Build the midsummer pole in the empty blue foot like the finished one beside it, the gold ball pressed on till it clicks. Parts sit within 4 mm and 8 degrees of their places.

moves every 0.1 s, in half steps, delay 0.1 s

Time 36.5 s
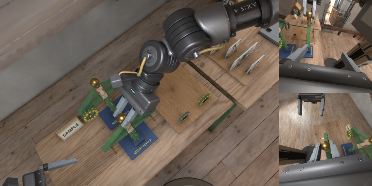C565 R471632291444570455437500578028e572571329 L444638252586540531538491408110e378622168

R500516498
R500514498
R499514498
R499516498
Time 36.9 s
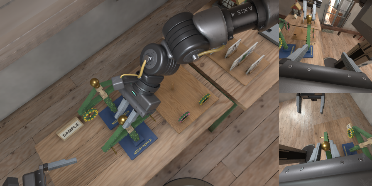C565 R471635291444569454437500577028e572573329 L444638252586540531538491408110e378622168

R499522498
R499526498
hold
R500524500501500496500
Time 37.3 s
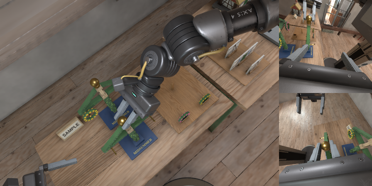C565 R470636290443568454437499578028e572574330 L445638251586541531538491408110e378622168

R503516503
R505506505
R505500505
R503494503
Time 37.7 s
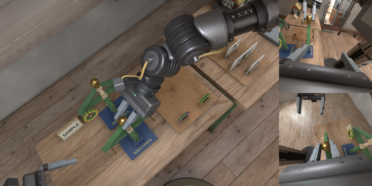C565 R471636290443568454437499578028e572574330 L444638251586540531538491408110e378622168

R502492500
hold
hold
hold
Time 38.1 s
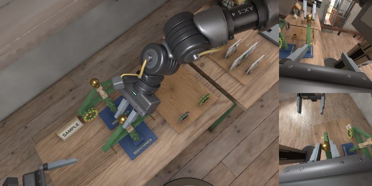C565 R471635291444569454437500578028e572573329 L444638252586540531538491408110e378622168

hold
R500504498
R502506499500502498500
R502506499
hold
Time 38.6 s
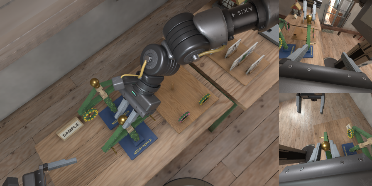C565 R471636291444569455437500578028e572574329 L444638252586540531538491408110e378622168

hold
R500500500500500500513
hold
hold
hold
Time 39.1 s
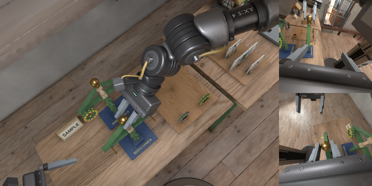C565 R471636291443569455438499578039e572574330 L444638252586540531538491408110e378622168

R504498501
R515482512
R530464522
R536456528
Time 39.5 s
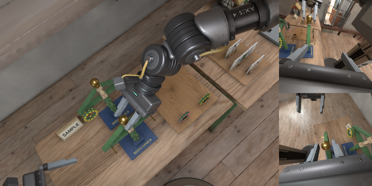C565 R472635291444569455437500578041e574573329 L444638252586540531538491408110e378622168

R533462525e536472495
R519476515
R505490505
hold
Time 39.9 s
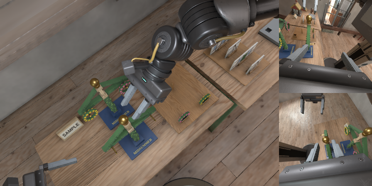C565 R478627296443569455438499578041e581568329 L444638252586541531538491408110e378622168

hold
hold
R502496500 L502496500
R502486500e498486500 L500486500e500488500
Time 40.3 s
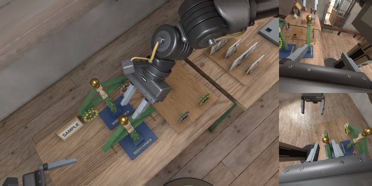C565 R478627296444569455438500578041e581568329 L444638252586540531538491408110e378622168

R500472500e498470500 L500472500e500472500
R500456500e498456500 L500456500e500456500
R500446498e498450500 L500446498e498450500
R500442498e500448498 L500442498e498450500
